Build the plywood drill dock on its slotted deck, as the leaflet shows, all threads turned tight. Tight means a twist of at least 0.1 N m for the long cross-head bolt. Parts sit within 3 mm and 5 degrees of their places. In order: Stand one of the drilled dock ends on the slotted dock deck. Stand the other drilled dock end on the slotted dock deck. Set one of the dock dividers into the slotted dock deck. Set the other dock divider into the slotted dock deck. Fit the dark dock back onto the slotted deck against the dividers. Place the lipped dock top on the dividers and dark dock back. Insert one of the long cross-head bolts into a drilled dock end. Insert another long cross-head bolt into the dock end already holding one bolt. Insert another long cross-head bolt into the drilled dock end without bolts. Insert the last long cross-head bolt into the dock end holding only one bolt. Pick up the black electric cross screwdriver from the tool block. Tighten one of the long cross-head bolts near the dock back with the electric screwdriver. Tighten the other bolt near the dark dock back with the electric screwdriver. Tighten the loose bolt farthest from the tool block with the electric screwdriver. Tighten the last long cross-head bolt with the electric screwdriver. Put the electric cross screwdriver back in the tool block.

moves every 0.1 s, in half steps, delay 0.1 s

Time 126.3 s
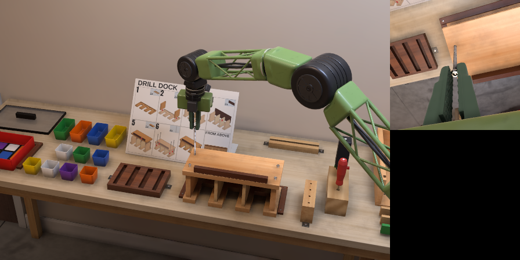C531 R501744650500600500597500475009e584656574

R500536500
R500550500
R500564500
R500574500
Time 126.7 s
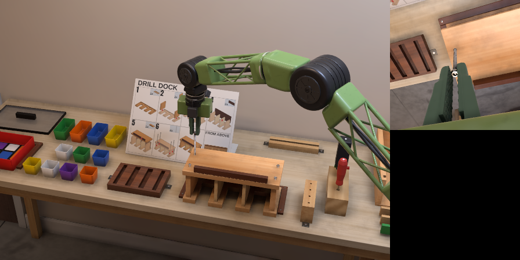C531 R501753650500600500597500475009e582659575

R500572500
R500564500
R500544498
R500532498
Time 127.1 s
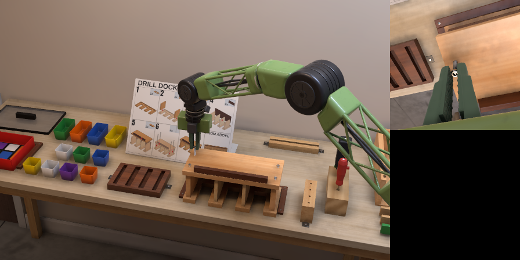C531 R501766650500600500597500475009e580663577

R500520500
R500512500
R500504500
hold
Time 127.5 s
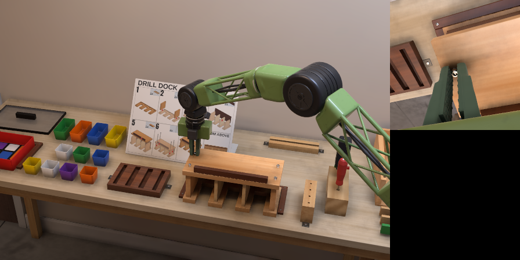C531 R501771650500600500597500475009e580664577

hold
R500502502500500500514
hold
hold
hold
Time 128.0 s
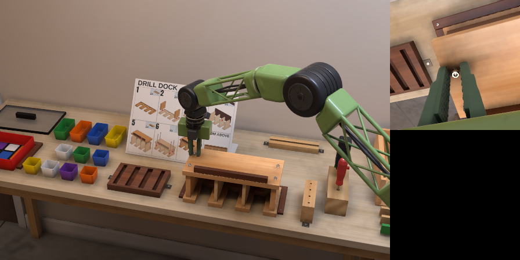C531 R501771650500600500597500475024e580664578

R498498500
R500488500
R502470498
R506448499
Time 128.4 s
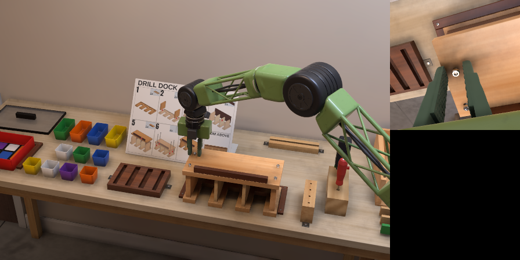C531 R501769650500600500597500475023e580663577

R516436499500500500503
R535432497
R562440496500500500503
R583458494
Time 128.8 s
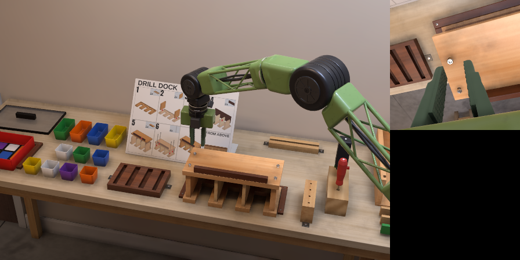C531 R506756650500600500597500475028e587653574

R597476493500500500503
R604484493
R606488493500500498503
R606490493
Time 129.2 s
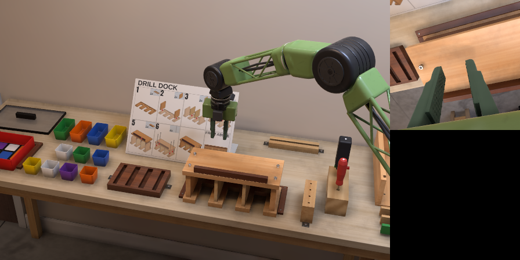C531 R528751648499600500597501475034e602639571

R606490493498500500504
R606490493
R606492493500500500503
R604490491500500498500
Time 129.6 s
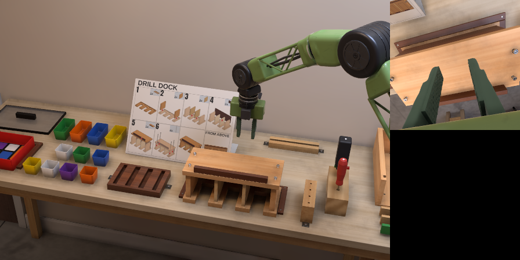C531 R550749647499600500597501475041e616628568

R606490493500500498503
R606490493
R606490493498500500503
R604490493
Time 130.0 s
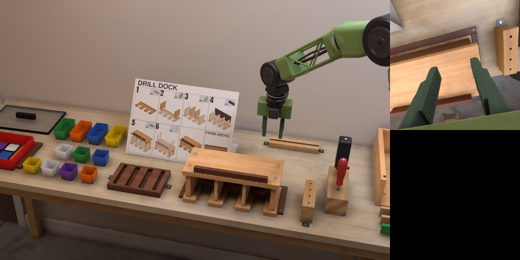C531 R570747645500600500597500475045e626621566

R604492493500498498503
R606490493500498498500
R606490493500500500503
R606490493
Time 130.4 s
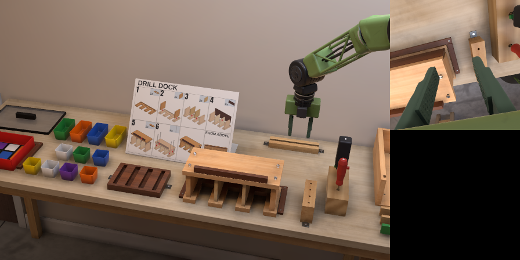C531 R596745644500600500597500476053e642613562

R604490493500500498503
R604490493
R593492495
R579492494
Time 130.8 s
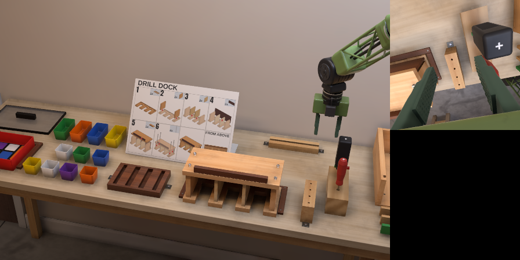C531 R618743642500600500597500476057e654608558

R558496496498500500503
R537496497
R521498498
hold
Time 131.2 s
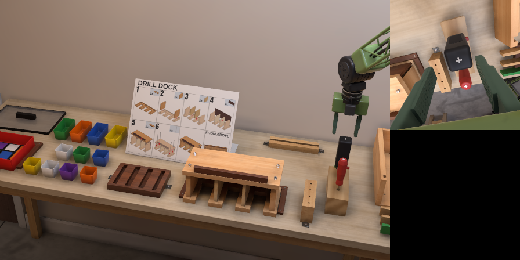C531 R629742641500600500597500476060e659606557

hold
hold
R498510500
R500522502
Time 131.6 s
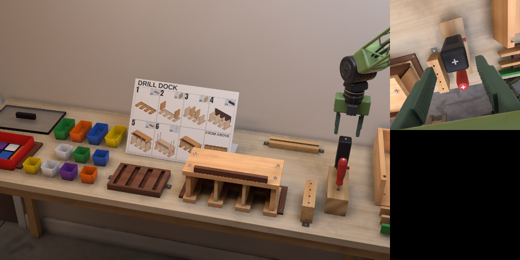C531 R630742641500600500597500476060e659606557

R500542502
R498556500
R498564500
R500560500
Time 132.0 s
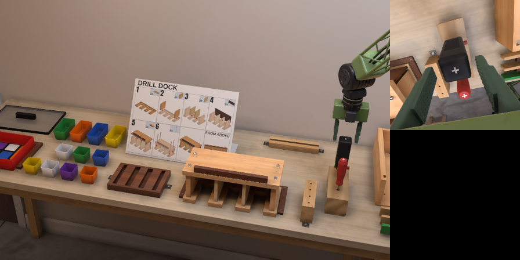C531 R630750642500600500597500476060e658609561

R500544500
R500528500
R500514500
hold
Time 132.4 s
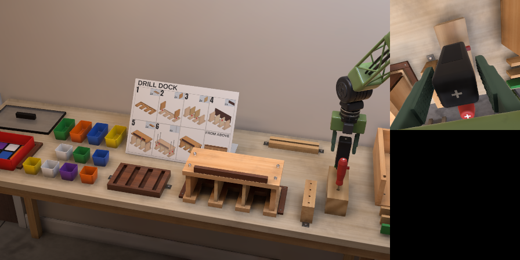C531 R629760642500600500597500476060e655613567

hold
R500500500500500500460
R500500500500500500460
R500500500500500500460
